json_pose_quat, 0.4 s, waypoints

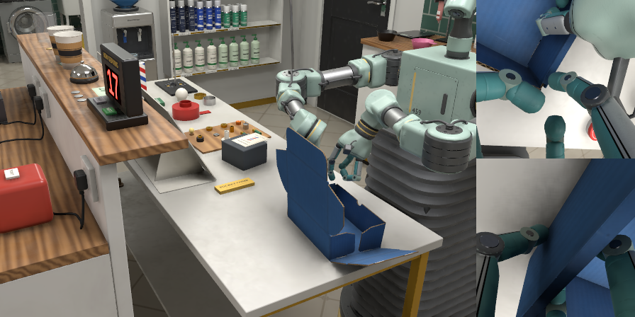R 511 -32 802, 0 0 -100, 12 99 0, 10, tips 0 -16 146, 9 7 144, -10 7 144. L 423 -22 887, 39 -26 -89, 78 -42 46, 10, tips 0 0 147, 17 -10 109, -16 -10 108. Base. Camera 1259 971 1531, -43 -80 -42, -88 47 0
{"right": {"position": [0.511, -0.032, 0.802], "rotation": [0.002, 0.059, 0.998, 0.001], "gripper": 0.010, "thumb": [0.000, -0.016, 0.146], "index": [0.009, 0.007, 0.144], "middle": [-0.010, 0.007, 0.144]}, "left": {"position": [0.423, -0.022, 0.887], "rotation": [0.215, 0.837, 0.492, 0.104], "gripper": 0.010, "thumb": [0.000, 0.000, 0.147], "index": [0.017, -0.010, 0.109], "middle": [-0.016, -0.010, 0.108]}, "base": [0.000, 0.000, 0.000]}

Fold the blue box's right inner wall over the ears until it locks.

{"right": {"gripper": 0.000, "thumb": [0.000, -0.011, 0.144], "index": [0.006, 0.005, 0.142], "middle": [-0.008, 0.004, 0.143]}, "left": {"position": [0.421, 0.002, 0.899]}}
